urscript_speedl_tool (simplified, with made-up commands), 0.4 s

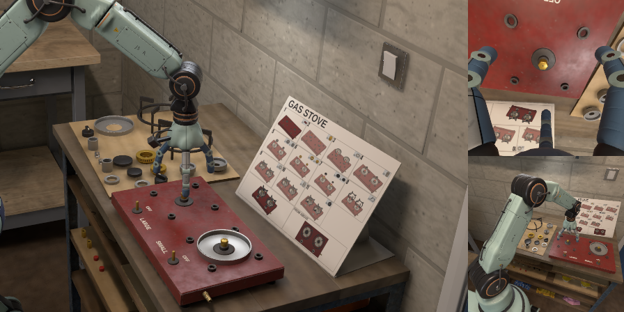R -64 867 1562, 2 100 0, -10 1 100, 138, tips 0 -77 147, 67 39 147, -67 39 147. Base. Camera 988, 3 46 89, 100 -7 0

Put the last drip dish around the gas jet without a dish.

speedl(in_tool([0.087, 0.226, -0.001, 0.00, 0.01, -0.25]), a=5)
rq_move(7)
set_thumb([0.000, 0.000, 0.000])
set_index([0.000, 0.000, 0.000])
set_middle([0.000, 0.000, 0.000])
set_base([0.000, 0.000, 0.000])
